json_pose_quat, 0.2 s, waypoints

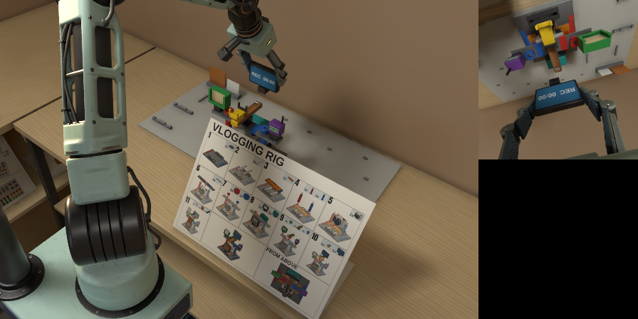R 662 143 281, 48 -1 -88, 0 100 0, 91. Base. Camera -197 -388 912, 60 41 -69, 61 -79 5
{"arm": {"position": [0.662, 0.143, 0.281], "rotation": [0.247, 0.001, 0.969, -0.003], "gripper": 0.091}, "base": [0.000, 0.000, 0.000]}

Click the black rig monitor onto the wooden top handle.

{"arm": {"position": [0.653, 0.154, 0.276], "rotation": [0.246, 0.001, 0.969, -0.003], "gripper": 0.082}}
